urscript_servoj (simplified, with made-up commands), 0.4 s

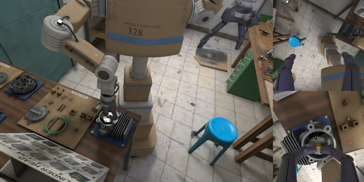R joints 93 20 -115 96 -65 0 -56, 386 -190 89, 1 0 -100, -75 -66 -1, 7, tips 0 -12 130, 0 12 130. L joints 164 10 -140 92 -64 70 -116, 345 221 485, 0 0 -100, 0 -100 0, 126, tips 0 75 146, 0 -74 147. Torso joints 632. Base. Camera 841 -165 790, -66 14 -74, 9 99 10
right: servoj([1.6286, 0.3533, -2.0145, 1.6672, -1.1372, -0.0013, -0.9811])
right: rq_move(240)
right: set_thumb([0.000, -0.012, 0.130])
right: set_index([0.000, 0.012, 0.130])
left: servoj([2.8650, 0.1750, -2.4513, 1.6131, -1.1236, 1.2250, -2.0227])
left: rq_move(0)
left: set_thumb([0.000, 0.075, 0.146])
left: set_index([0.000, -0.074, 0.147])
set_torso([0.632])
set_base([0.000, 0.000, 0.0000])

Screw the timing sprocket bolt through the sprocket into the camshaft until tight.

right: servoj([1.5404, 0.3752, -1.8771, 1.6298, -1.2551, -0.0627, -0.1701])
right: rq_move(255)
right: set_thumb([0.000, -0.005, 0.126])
right: set_index([0.000, 0.000, 0.124])
left: servoj([2.8647, 0.1735, -2.4521, 1.6116, -1.1236, 1.2261, -2.0235])
